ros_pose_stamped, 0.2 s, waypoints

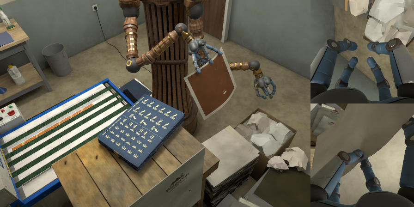R 537 351 1323, 50 68 -54, 32 43 84, 0, tips 0 -13 182, 116 0 176, 0 4 181, -116 0 176. L 386 829 886, 26 50 -82, 36 -84 -40, 42, tips 0 31 179, 30 0 179, 0 -30 179, -32 0 179. Camera 1834 262 2322, -67 -16 -73, -13 99 -10
right_pose: {position: {x: 0.5372, y: 0.3512, z: 1.3233}, orientation: {x: 0.276, y: 0.832, z: 0.457, w: 0.151}}
right_gripper: {position: 0.0000}
right_thumb: {thumb_x: 0.0000, thumb_y: -0.0132, thumb_z: 0.1824}
right_index: {index_x: 0.1162, index_y: 0.0000, index_z: 0.1765}
right_middle: {middle_x: 0.0002, middle_y: 0.0044, middle_z: 0.1812}
right_ring: {ring_x: -0.1162, ring_y: 0.0000, ring_z: 0.1764}
left_pose: {position: {x: 0.3862, y: 0.8295, z: 0.8864}, orientation: {x: -0.944, y: -0.146, z: -0.177, w: 0.238}}
left_gripper: {position: 0.0419}
left_thumb: {thumb_x: 0.0000, thumb_y: 0.0310, thumb_z: 0.1789}
left_index: {index_x: 0.0304, index_y: 0.0000, index_z: 0.1792}
left_middle: {middle_x: 0.0000, middle_y: -0.0304, middle_z: 0.1792}
left_ring: {ring_x: -0.0316, ring_y: 0.0001, ring_z: 0.1793}

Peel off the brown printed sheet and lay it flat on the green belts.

right_pose: {position: {x: 0.5421, y: 0.3391, z: 1.3848}, orientation: {x: 0.275, y: 0.822, z: 0.476, w: 0.153}}
right_gripper: {position: 0.0004}
right_thumb: {thumb_x: 0.0000, thumb_y: 0.0069, thumb_z: 0.1711}
right_index: {index_x: 0.1161, index_y: 0.0000, index_z: 0.1764}
right_middle: {middle_x: 0.0002, middle_y: -0.0183, middle_z: 0.1678}
right_ring: {ring_x: -0.1162, ring_y: 0.0000, ring_z: 0.1763}
left_pose: {position: {x: 0.3862, y: 0.8294, z: 0.8869}, orientation: {x: -0.944, y: -0.146, z: -0.177, w: 0.238}}
left_gripper: {position: 0.0421}
left_thumb: {thumb_x: 0.0000, thumb_y: 0.0311, thumb_z: 0.1787}
left_index: {index_x: 0.0301, index_y: 0.0000, index_z: 0.1792}
left_middle: {middle_x: 0.0000, middle_y: -0.0300, middle_z: 0.1792}
left_ring: {ring_x: -0.0313, ring_y: 0.0000, ring_z: 0.1792}
